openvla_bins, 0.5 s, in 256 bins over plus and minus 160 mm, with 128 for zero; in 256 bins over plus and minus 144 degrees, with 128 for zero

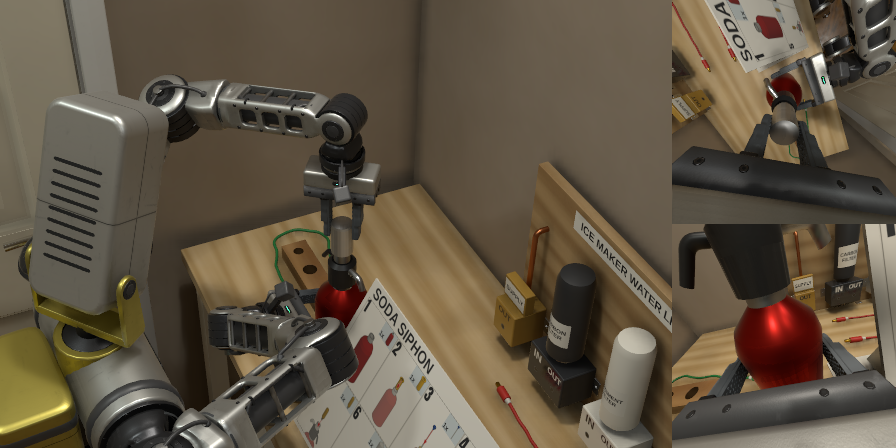R 11 152 1890, 89 -7 45, 40 58 -71, 92. L 10 7 1771, 1 77 64, -97 -15 18, 35. Base. Camera 1450, -1 -77 -64

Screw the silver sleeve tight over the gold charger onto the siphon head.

128 128 128 128 128 128 188 128 129 129 128 156 151 67 128 128 128
